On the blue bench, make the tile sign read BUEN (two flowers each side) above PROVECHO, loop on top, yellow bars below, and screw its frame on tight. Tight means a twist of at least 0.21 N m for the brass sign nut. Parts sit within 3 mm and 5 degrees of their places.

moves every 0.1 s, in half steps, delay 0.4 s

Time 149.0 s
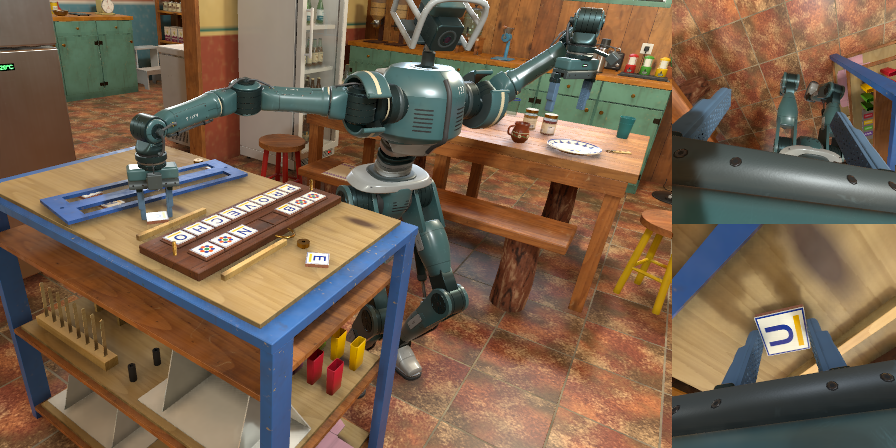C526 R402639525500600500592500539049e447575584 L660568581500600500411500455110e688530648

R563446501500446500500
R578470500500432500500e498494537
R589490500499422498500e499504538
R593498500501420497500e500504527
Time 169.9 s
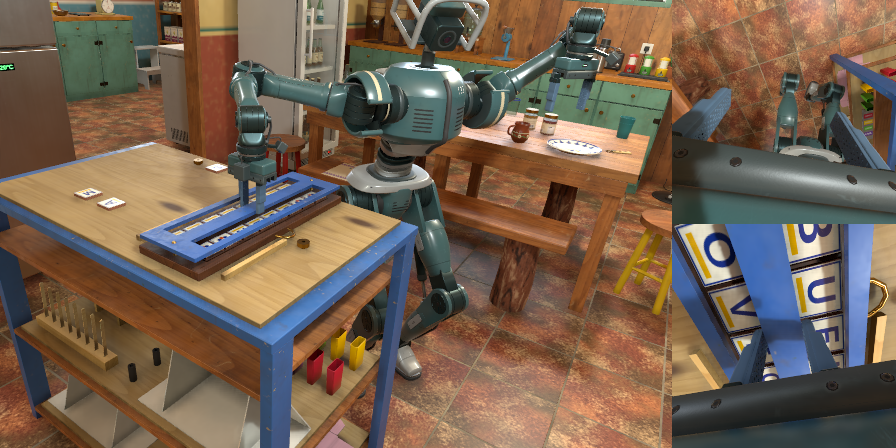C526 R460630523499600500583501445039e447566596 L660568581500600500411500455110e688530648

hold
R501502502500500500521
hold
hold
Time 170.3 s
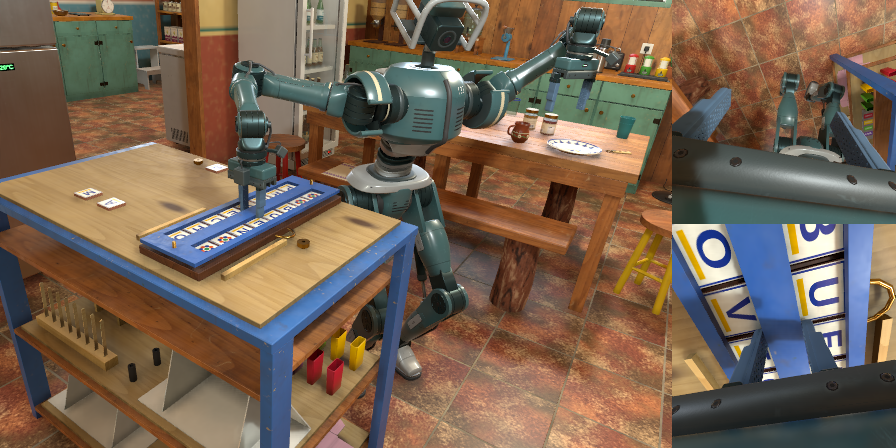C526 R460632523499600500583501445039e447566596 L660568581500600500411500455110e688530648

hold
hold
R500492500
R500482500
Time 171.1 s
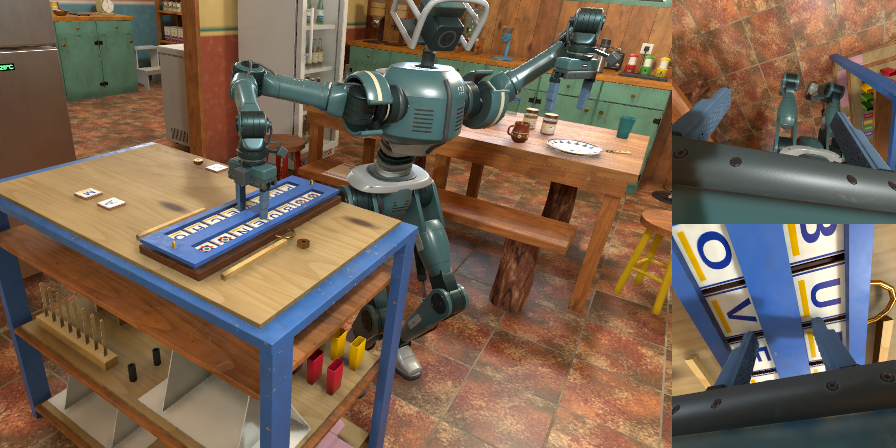C526 R460631524499600500583501445060e447566596 L660568581500600500411500455110e688530648

hold
R500498500
hold
hold
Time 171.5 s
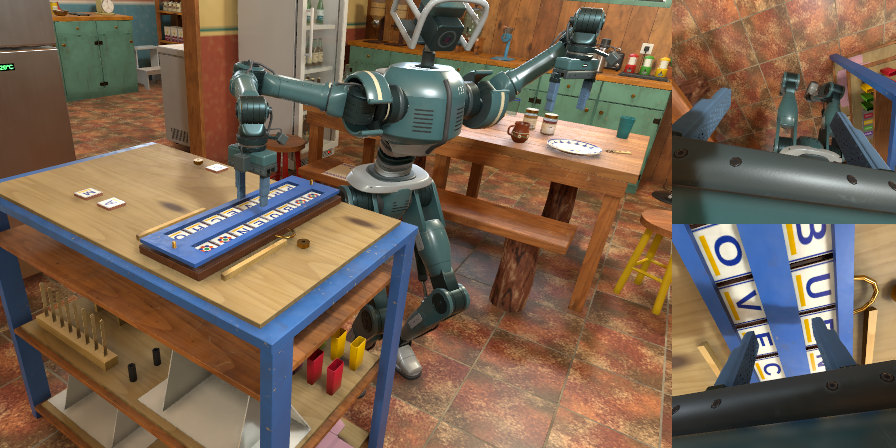C526 R460623524499600500583501445060e447566597 L660568581500600500411500455110e688531648

B501501497
B505504487
B510509473
B514513459
B518517447
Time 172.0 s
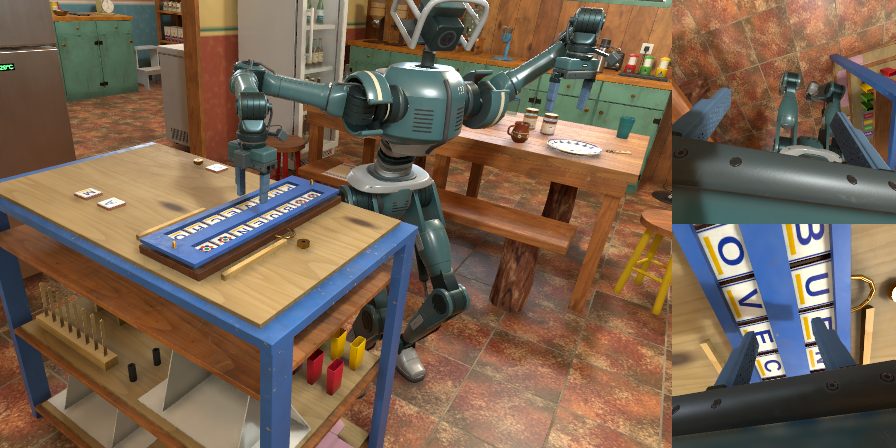C526 R460622524499600500583501444060e447566597 L660568580500600499411500455110e688530647

B522519438
B524521432
B525522429
B525522428
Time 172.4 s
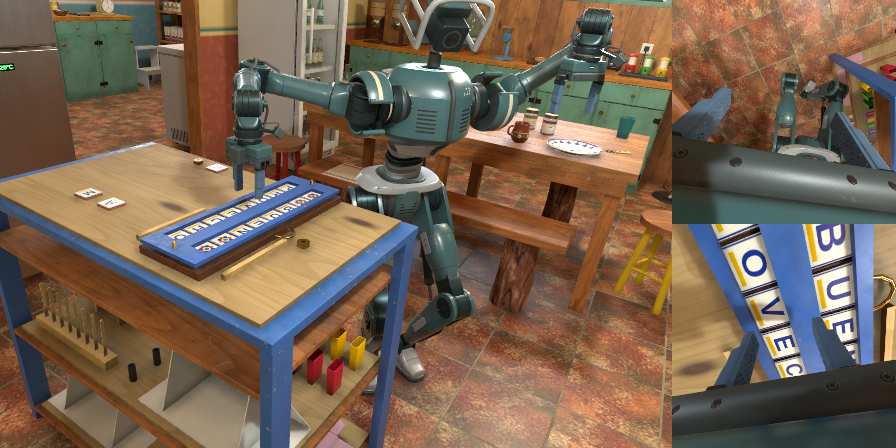C526 R456622535499600501576501435060e452566609 L660568567500600499406500466110e696530630

B524521431
B522519437
B518516447
B514512459
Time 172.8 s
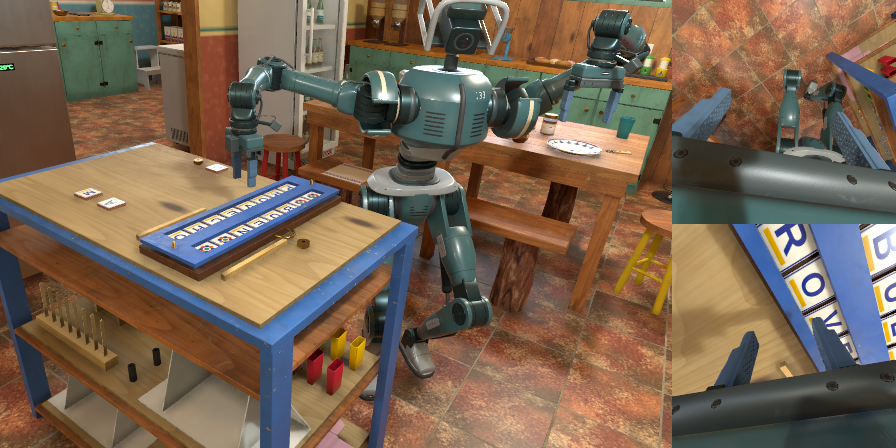C526 R450622558499600501558501419060e462566628 L657568540500600500401500489110e706530597

R498500501 B510509472
B505505485
hold
hold
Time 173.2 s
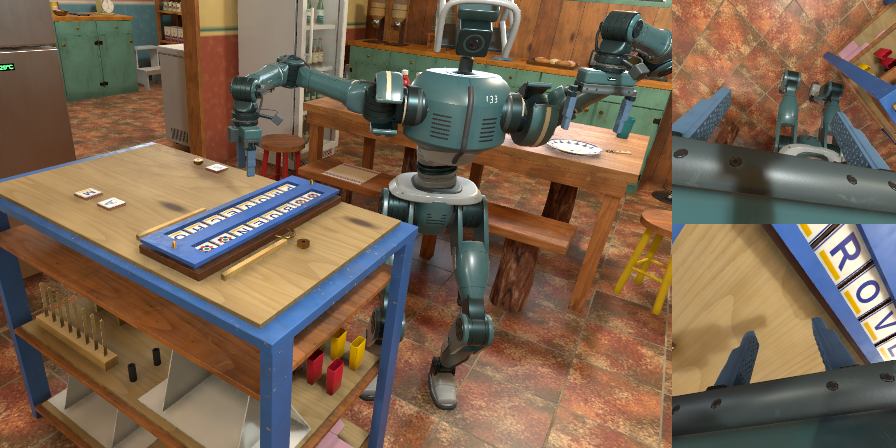C526 R450622572499600501546501411060e474566642 L652568525500600500400500503110e709530570

hold
hold
hold
hold
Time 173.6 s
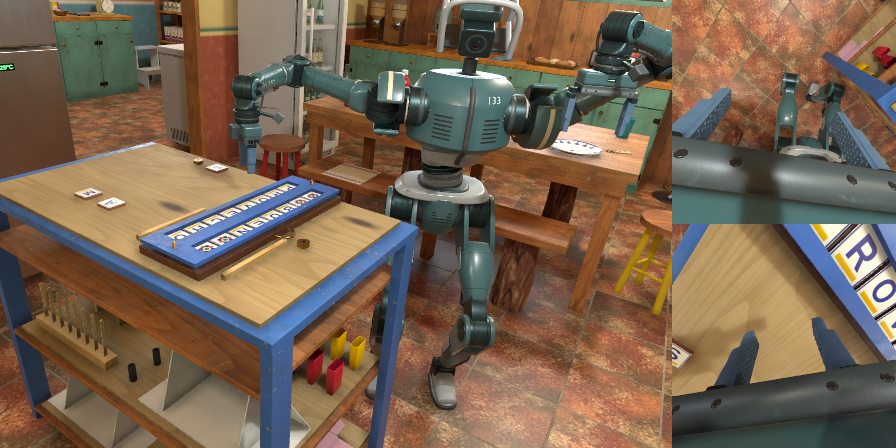C526 R449622574499600501544501410060e475566644 L650568523500600500400500506110e709530566

R497500504500496500486
R493500508500490500500
R483498519500478500500
R470498530500462500500
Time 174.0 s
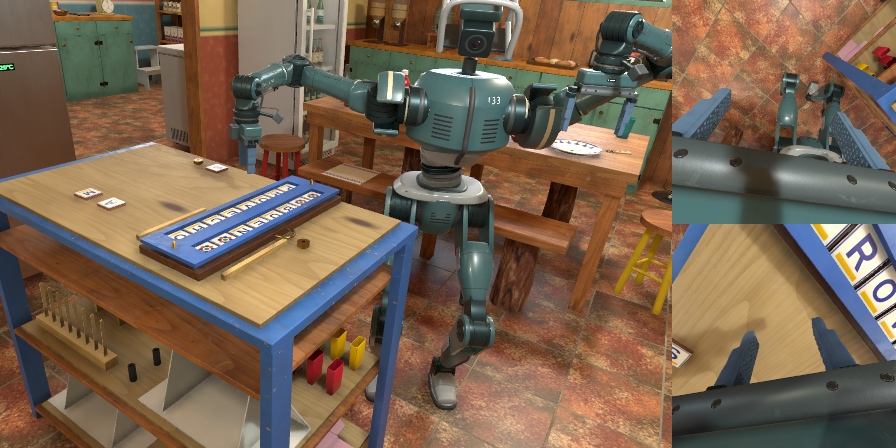C526 R449622574499600501544501410060e475566644 L650568523500600500400500506110e709530566

R460500541500446500500
R455500549498438501500e512510521
R453500554498434501500
R451500555500432500500
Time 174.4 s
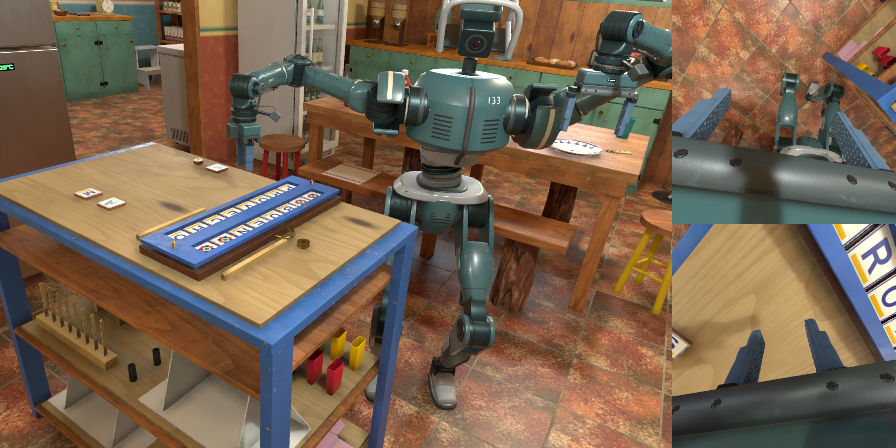C526 R446622578499600501559501419046e477566646 L650568523500600500400500506110e709531566

R448500554501430502500
R450500553501430502500
R451500555500432500500e503510505
R451500555500432500500e503514505
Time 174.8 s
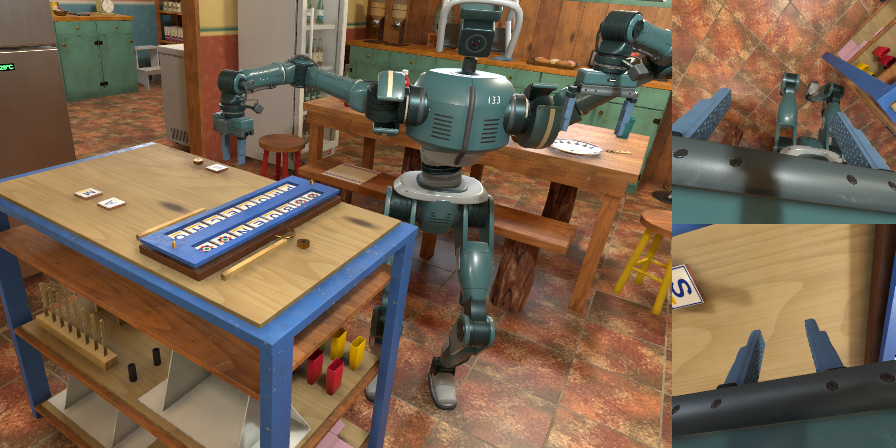C526 R435622590500600500590500457046e480567650 L650568523500600500400500506110e709530566

R450502553499430503500e498512501
R450500553501430502500
R450500553501432502500
R450500553500432500500
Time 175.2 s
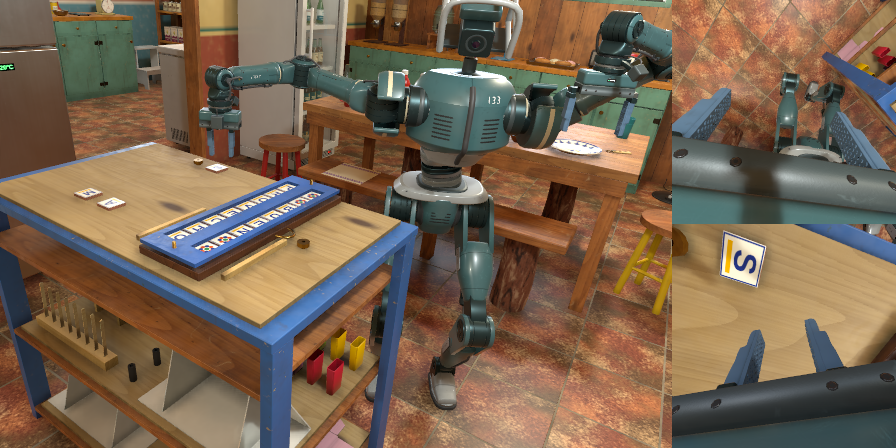C526 R425622602500600500600500507046e480569652 L650568523500600500400500506110e709531566

R448500554500430500500
R450502553501432502500
R456508548501438502500e486512480
R462516541501446502500
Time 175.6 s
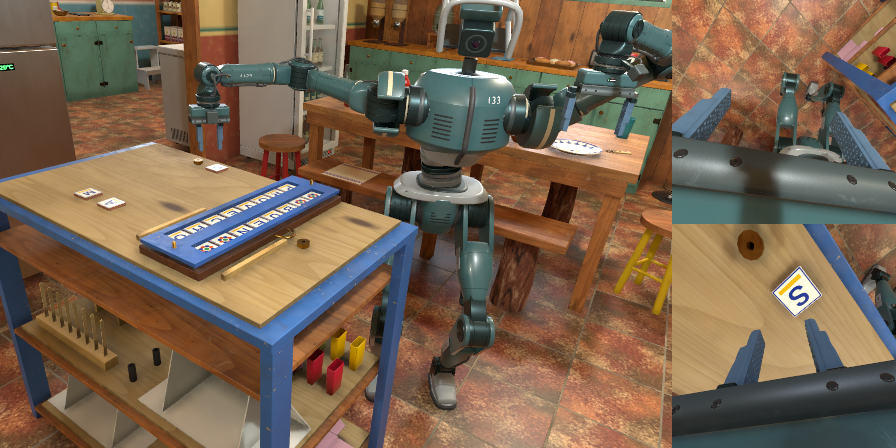C526 R414622614500600499583500556046e479570650 L650568523500600500400500506110e709530566

R472532529501462502500
R484542517501478502500
R494534505501490502500
R498522501
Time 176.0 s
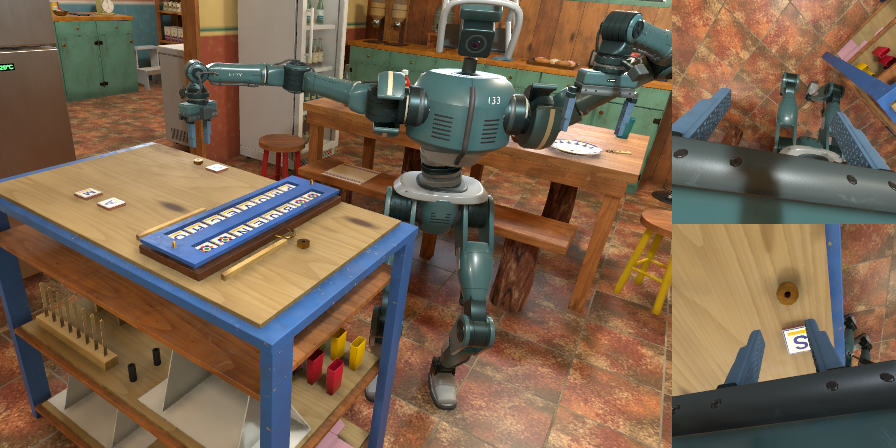C526 R404624625500600499548500588046e476572645 L650568523500600500400500506110e709531566

R500510500
R500502500500500500500
hold
hold
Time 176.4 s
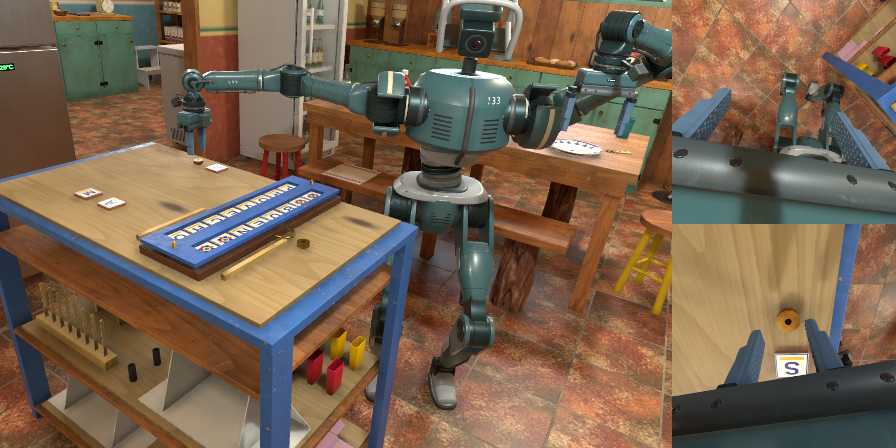C526 R402631627500600500539500592046e475574644 L650568523500600500400500506110e709531566

R501510502500486500500
R502522504500472500500
R503530505500470500500
R503530505500472500500
R502522504500482500500
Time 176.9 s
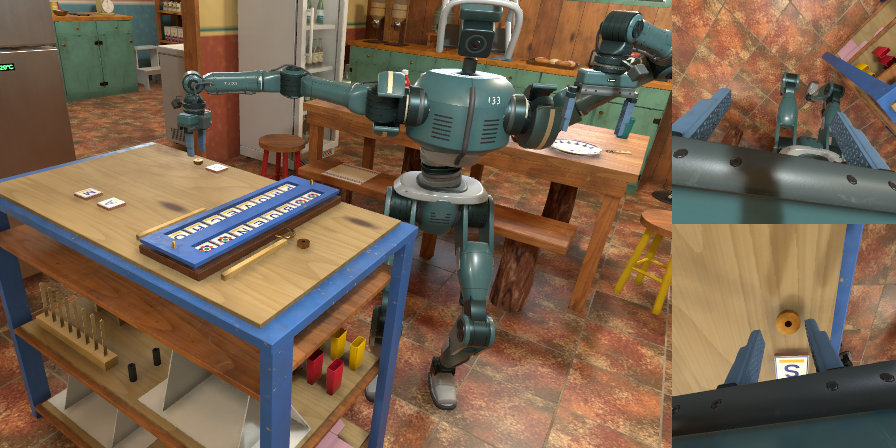C526 R402632627500600500535500594046e475575644 L650568523500600500400500506110e709531566

R501514502
hold
hold
R500500500500500500472
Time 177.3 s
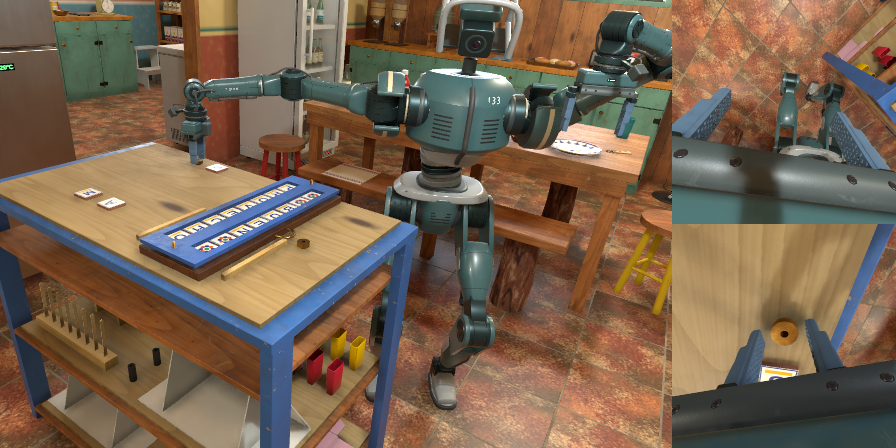C526 R402638628500600500516500599046e475577645 L650568523500600500400500506110e709531566

hold
hold
hold
hold
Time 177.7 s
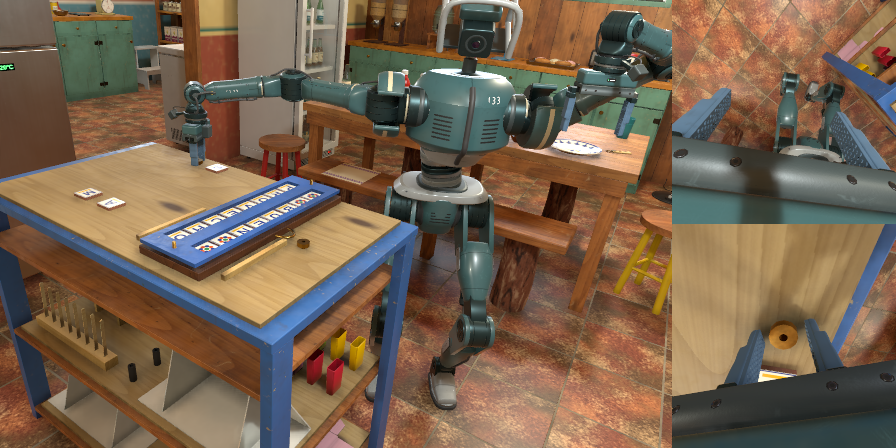C526 R402639628500600500516500599038e475577645 L650568523500600500400500506110e709531566

hold
R500498500
R500490500
R500478500
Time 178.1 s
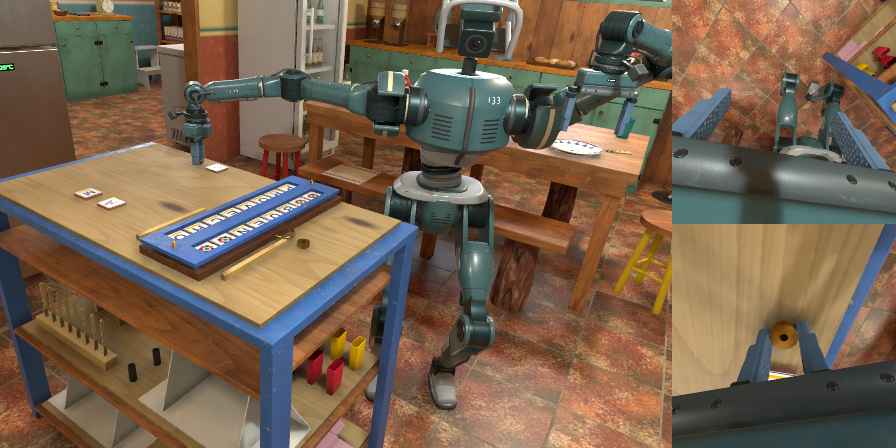C526 R402639628500600500516500599027e475577645 L650568523500600500400500506110e709531566

R500458500e504490503
R500440500e500482500
R500432500e498476496
R500434500
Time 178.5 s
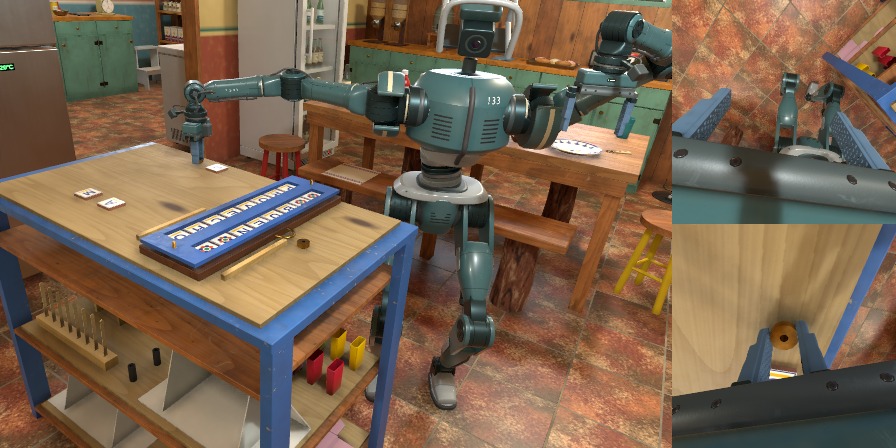C526 R402636628500600500516500599027e475576645 L650568523500600500400500506110e709531566

R500452500
R500474500
R500488500
hold
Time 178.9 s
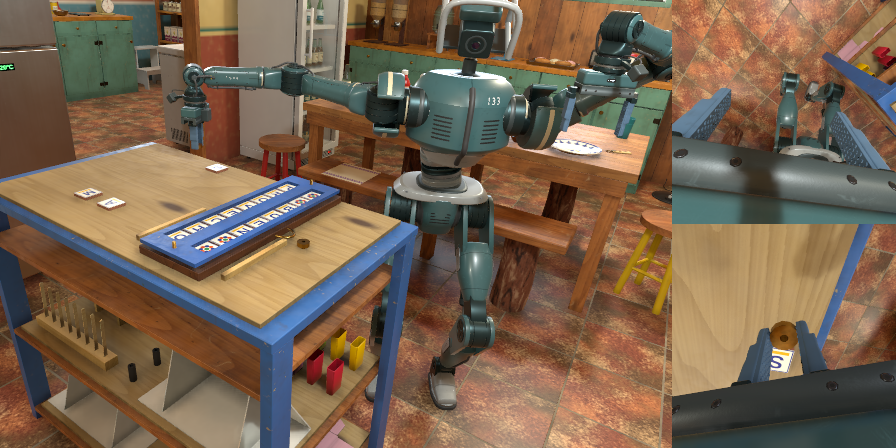C526 R402623628500600500516500599027e475571645 L650568523500600500400500506110e709531566

hold
hold
hold
hold
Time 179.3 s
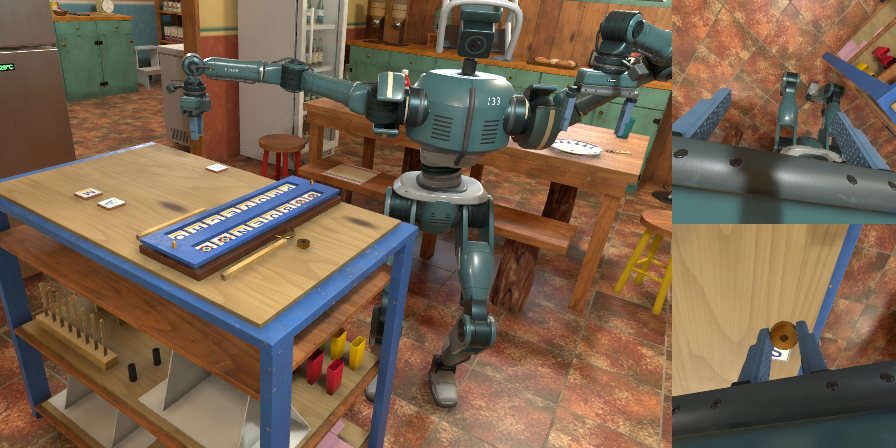C526 R402619628500600500516500599027e475570644 L650568523500600500400500506110e708531566

B500502497
B502506490
B503510482
R502498499 B504514475
B506518469
B507521463
B508525457
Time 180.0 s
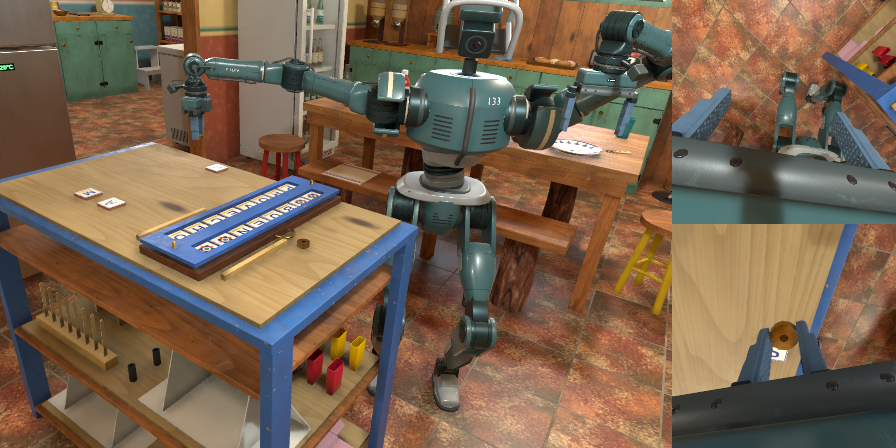C526 R404619632500600500518500598027e478570647 L650568521500600500400500508110e709531562

B509528452
B510530448
B511532444
B512534440
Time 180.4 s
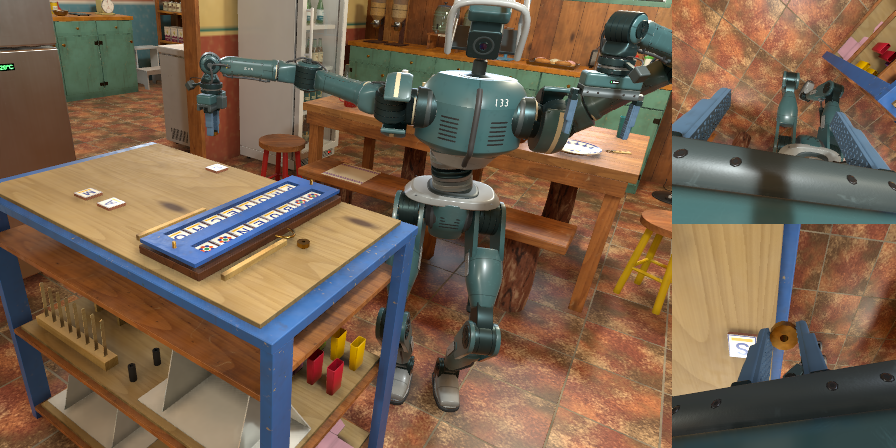C526 R415619648500600500528500596027e492570656 L648568513500600500402500518110e712531547

B513535438
B513536436
B513537435
B513537436
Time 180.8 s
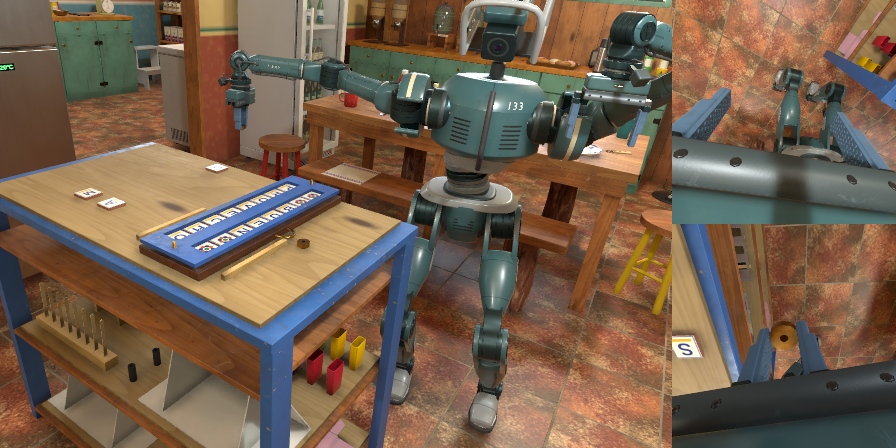C526 R437619672500600500543500590027e515570668 L644568500500600500406500534110e712531522

B513536436
B512535437
B511534440
B511532444
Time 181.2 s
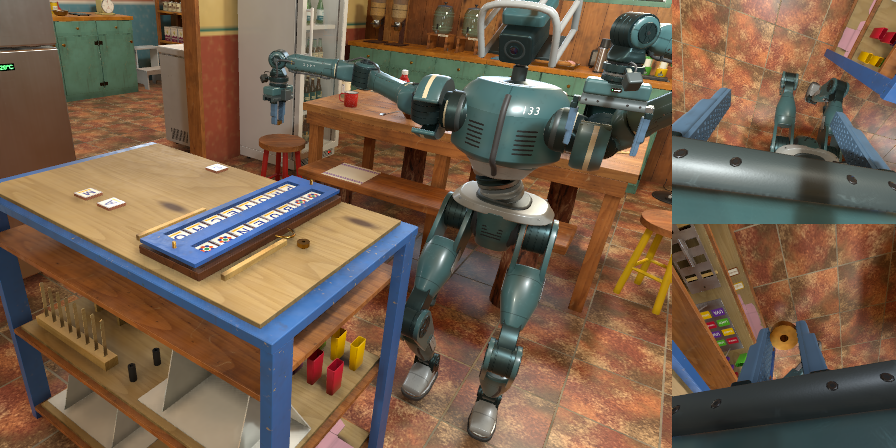C526 R467619695500600500560500580027e543570676 L637568486500600500415500552110e708531494

B510530447
B509527451
B508525457
B507521463
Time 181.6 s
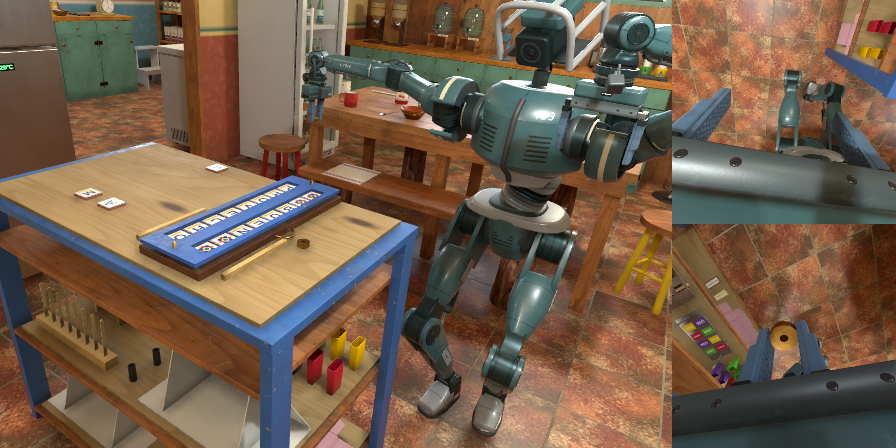C526 R500619712500600500574500567027e570570679 L627568474500600500426500567110e698531469

B506518469
B505514475
B503510482
B502506490
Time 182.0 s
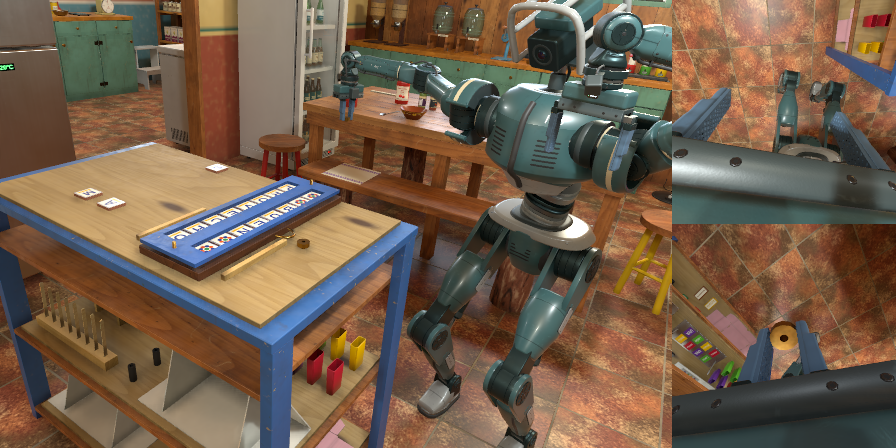C526 R529619721500600500584500555027e590570677 L618568466500600500437500578110e689531452

hold
hold
hold
hold
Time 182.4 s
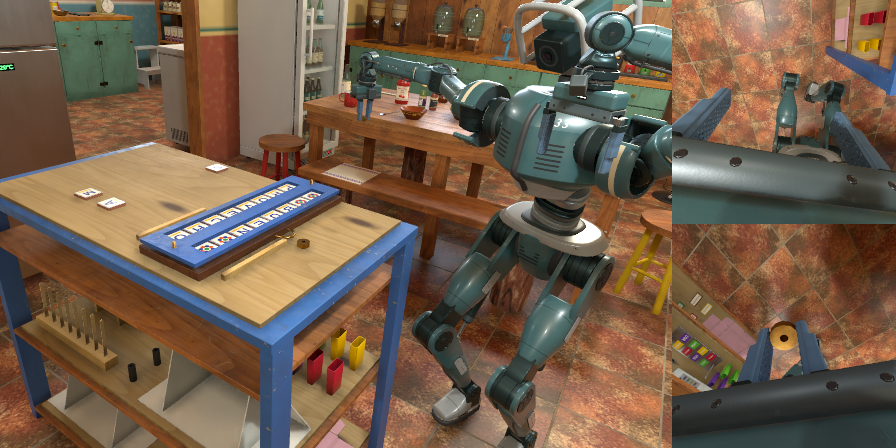C526 R540619723500600500587500550027e598570676 L614568463500600500442500582110e684531445

hold
hold
B500501498
B502503494
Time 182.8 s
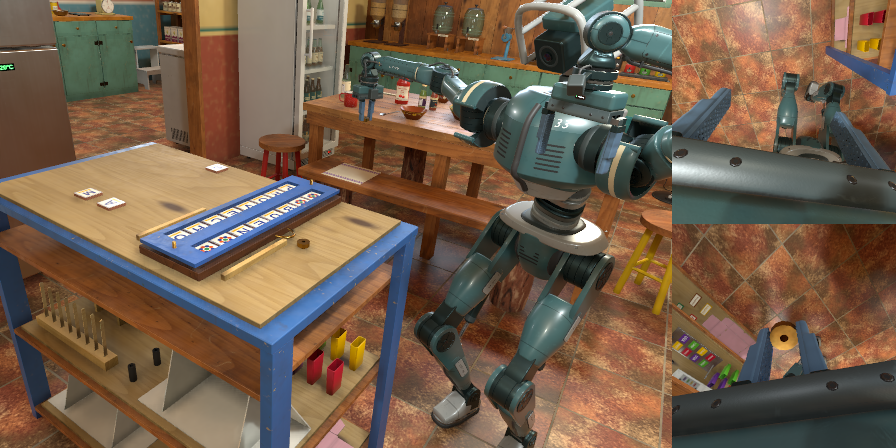C526 R540619723500600500587500550027e598570676 L613568463500600500442500581110e684531445

B504506489
B505510483
B507513477
B509516472
B511519466
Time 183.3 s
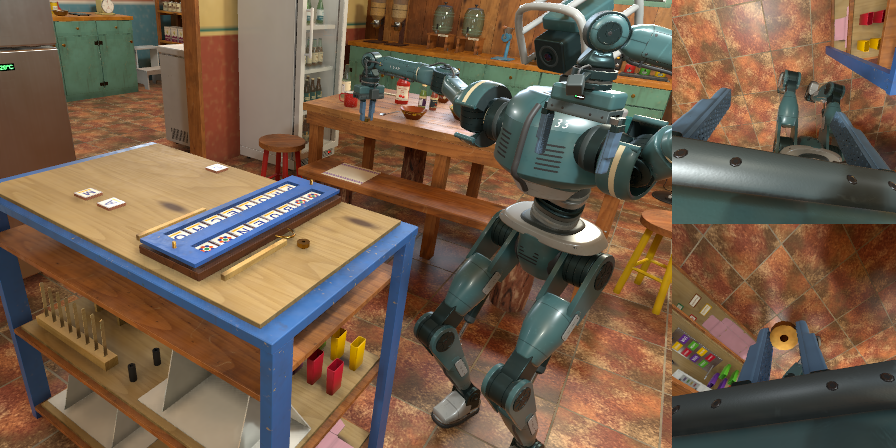C526 R543619723500600500588500548027e600570675 L612568462500600500443500583110e682531443

B512522461
B513524457
B515526453
B516528449
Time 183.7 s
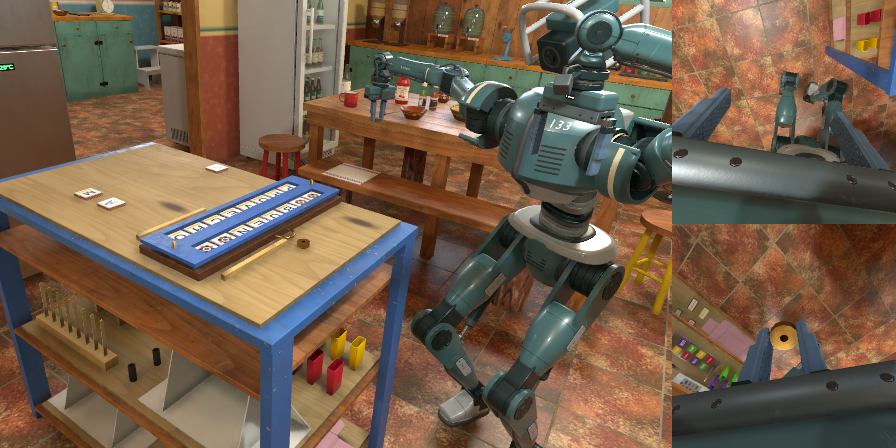C526 R558619724500600500591500541027e611570671 L604568458500600500451500587110e673531433

B518530445
B519532442
B520533439
B521535437
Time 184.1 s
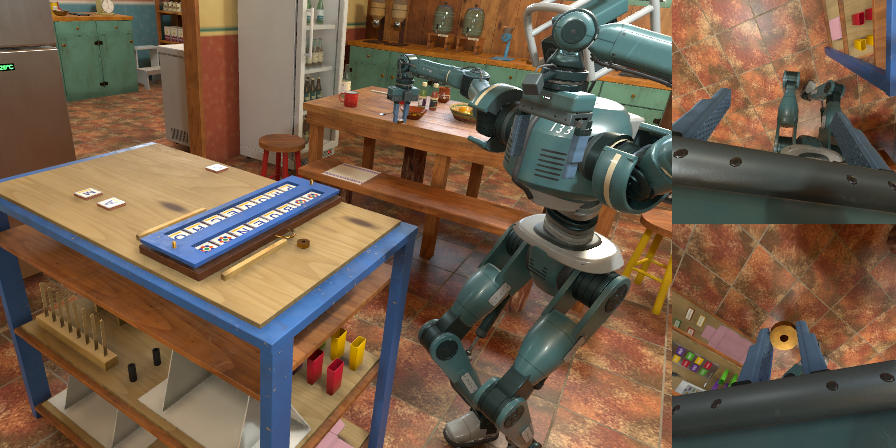C526 R580619723500600500596500529027e629570663 L593568454500600500462500592110e655531418

B521536435
B522536434
B522537432
B522537432
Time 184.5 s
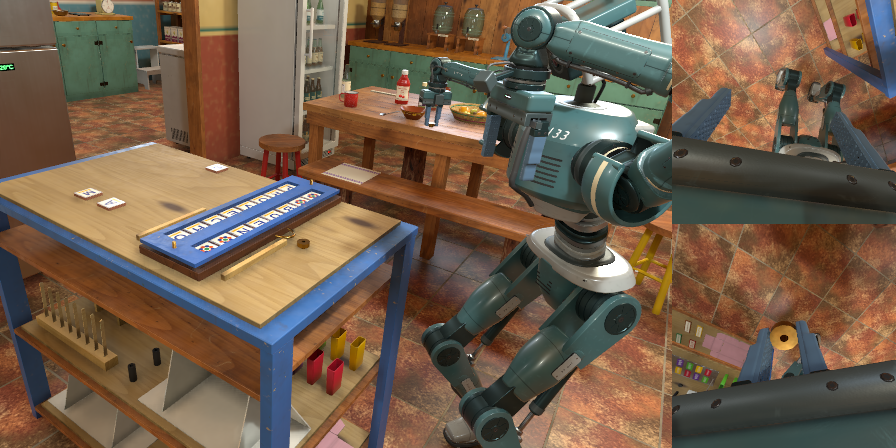C526 R612619716500600500599500511027e649570648 L576568449500600500479500598110e629531403

B522537432
B522537433
B522537434
B522536435
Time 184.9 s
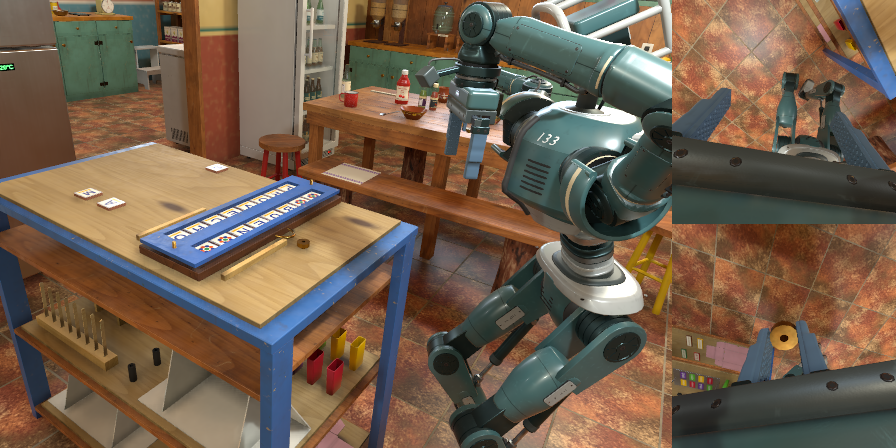C526 R645619702500600500600500490027e668570628 L555568448500600500500500600110e598531392

B521534437
B520533439
B518532442
B517530446
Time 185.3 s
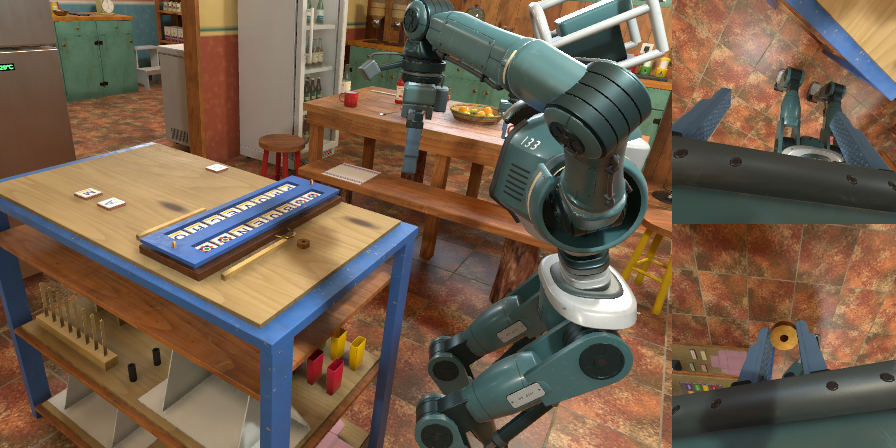C526 R675619681500600500595500470027e682570604 L535568451500600500520500598110e565531387

B516528450
B515526453
B514523457
B512521462
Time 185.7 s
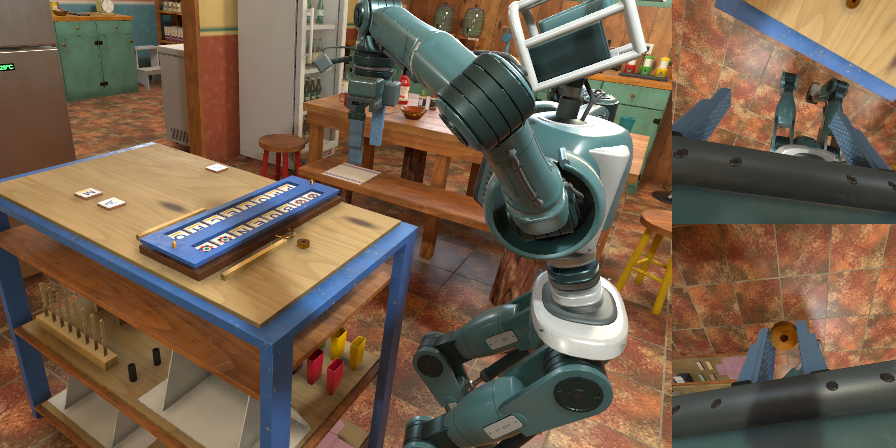C526 R698619658500600500588500453027e690570581 L517568457500600500538500592110e536531389

B510518467
B508515473
B507512478
B505509484
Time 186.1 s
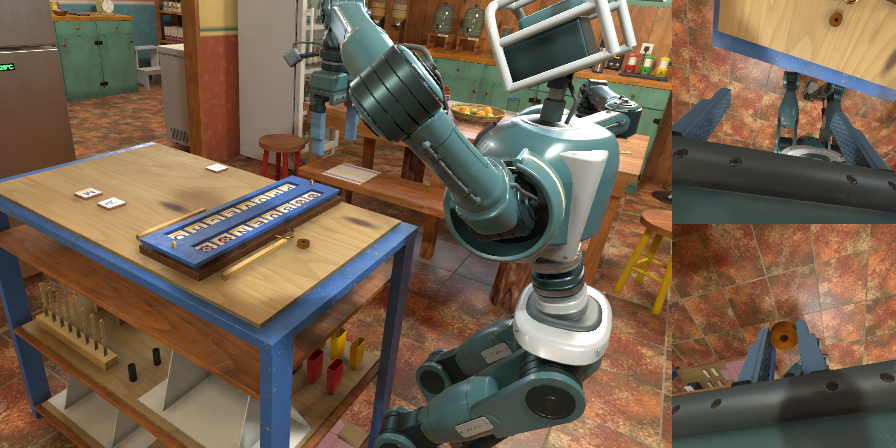C526 R712619638500600500581500441027e693570564 L505568465500600500551500586110e515531394

B503506489
B501503495
hold
hold
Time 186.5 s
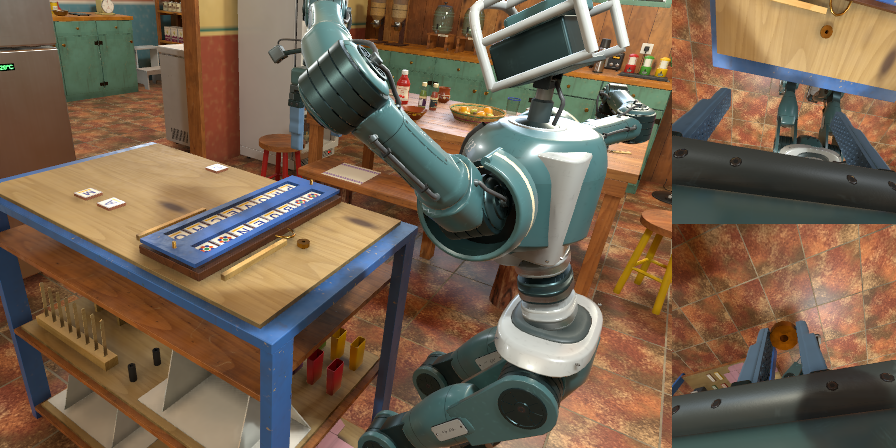C526 R719619625500600500576500435027e694570554 L499568469500600500557500582110e505531397

hold
hold
R493500499500498500500
R482500495500496500500
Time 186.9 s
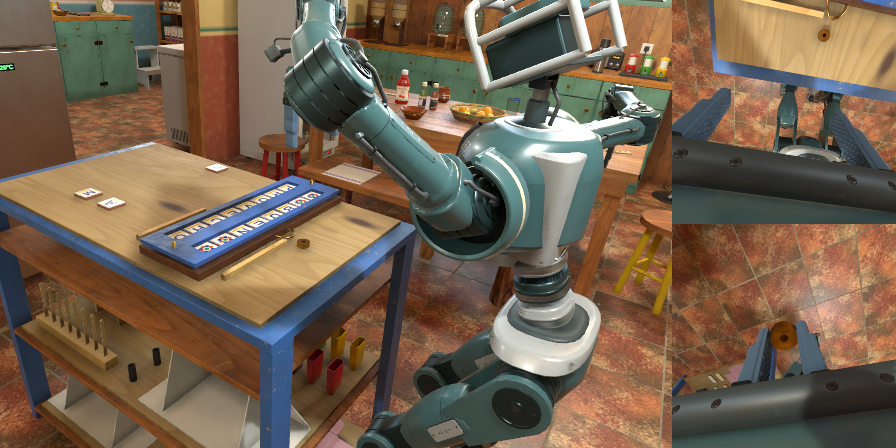C526 R720619623500600500575500434027e694570553 L498568470500600500558500581110e504531398

R455498489500488500500
R425498483500480500500
R397498476500474500500
R378498472499470503500e512500465
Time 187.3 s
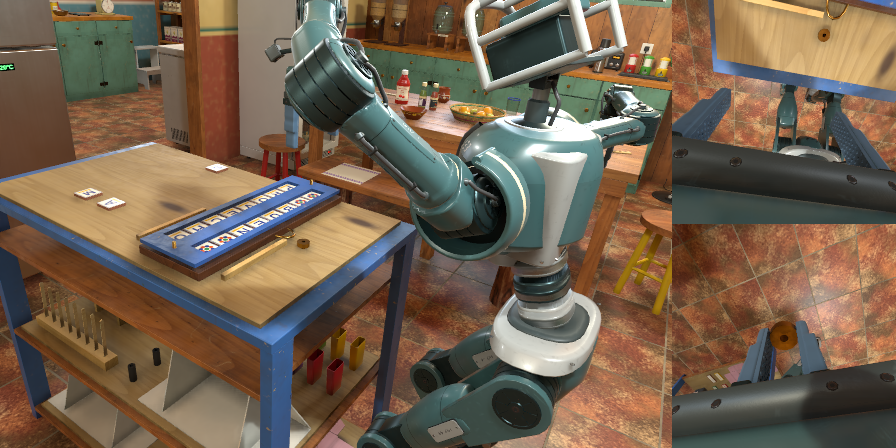C526 R718619623500600500576500435027e695570552 L498568470500600500558500581110e504531398

R368498470499468503500e508504476
R368500470498466501500e503502492
R368500470500466500500e498500505
R365498469500466500500e493502519
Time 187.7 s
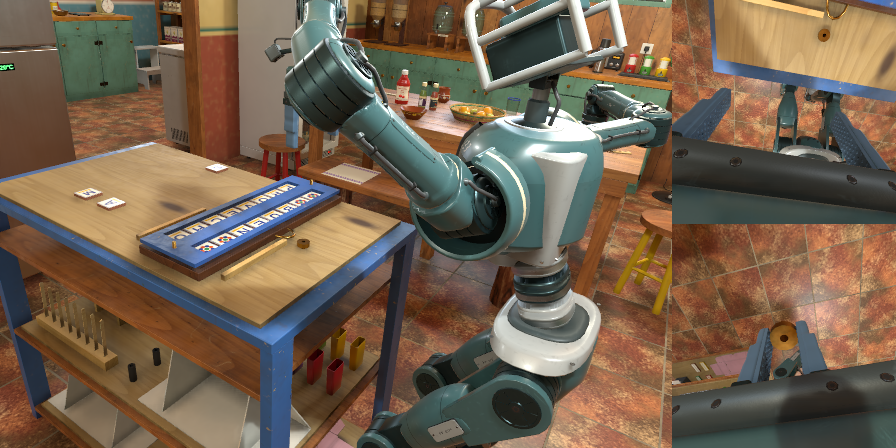C526 R697619618500600500587500450027e698569544 L498568470500600500558500581110e504531398

R365498469498466501500e489502532
R366498471499466503500e483504544
R366500471499466503500e479506552
R365500469500466500500e470510566
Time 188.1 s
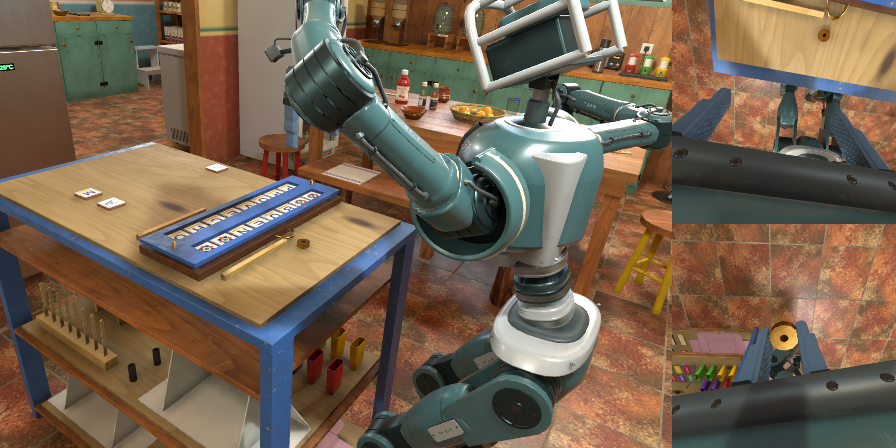C526 R668619612501600501597499474027e698569544 L498568470500600500558500581110e504531398

R368498470500466500500e460512575
R368498470498466501500e449512582
R368500470498466501500e434516589
R368500470500466500500e420524592
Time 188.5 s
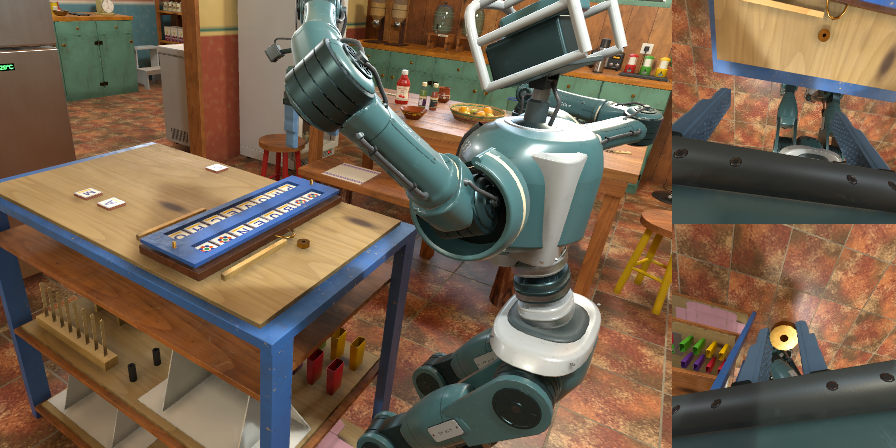C526 R638619606501600500600499500027e693570556 L498568470500600500558500581110e504531398

R369498472501466502500
R368500470501466502500
R368500470500466500500
R368498470500466500500
